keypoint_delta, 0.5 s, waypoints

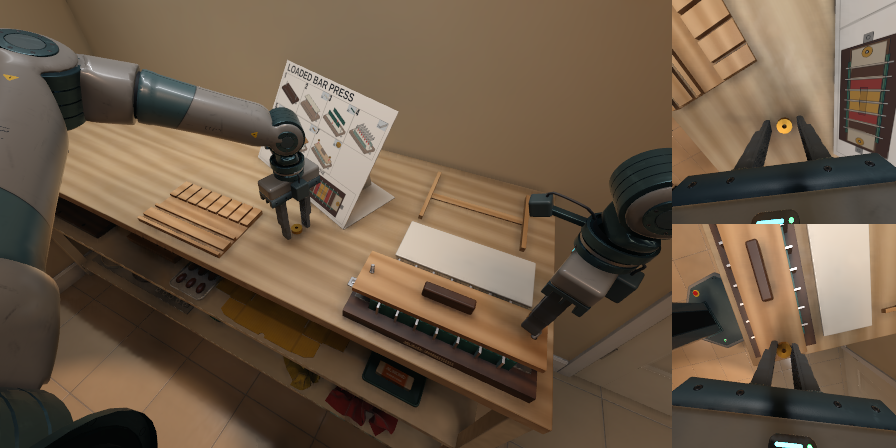R 320 453 231, 0 100 0, 76 0 65, 25. L -99 546 520, 0 100 0, 74 0 68, 48. Base. Camera 561, 0 72 70, 100 0 0

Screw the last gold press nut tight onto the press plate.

R500500500508500507493500494 L500501500477499478525499522 B500500500
